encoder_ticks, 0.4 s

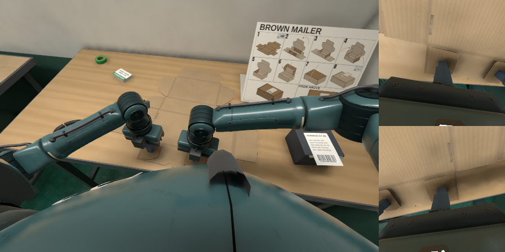R joints 74 10 -107 97 71 -71 98, 352 32 20, 1 5 -100, -9 -99 -5, 0. L joints 26 41 -47 113 49 -97 45, 364 191 21, -2 -4 -100, -10 -99 4, 0. Torso joints 435. Base. Head 9 54. Camera 99 11 553, 58 10 -81, 16 -99 0
2888,2162,835,3153,2851,1243,3160,0,2339,2514,1519,3337,2607,941,2561,0,435,0,0,2048,2154,2664

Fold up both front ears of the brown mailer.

2924,2168,862,3183,2892,1194,3165,0,2377,2520,1528,3370,2638,881,2584,0,435,0,0,2048,2154,2663
